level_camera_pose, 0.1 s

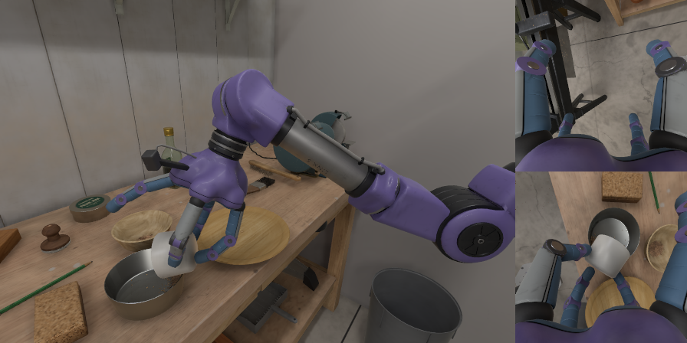R -126 295 369, -40 90 -17, 7 22 97, 68, tips 0 -38 179, 140 0 161, -1 50 181, -32 0 179. L 56 70 -251, -43 90 -8, 2 9 100, 195, tips 0 110 179, 110 0 179, 0 -110 179, -110 0 179. Camera 402, 0 38 92, 100 -1 0
R469574342460590483507522597068t500500500i500500500m500500500r500500500 L514518187457590492502509600195t500500500i500500500m500500500r500500500

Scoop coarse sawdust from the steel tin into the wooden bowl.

R466576341464592484506520598053t500514495m500480494r500500499 L514518187457590493502509600195
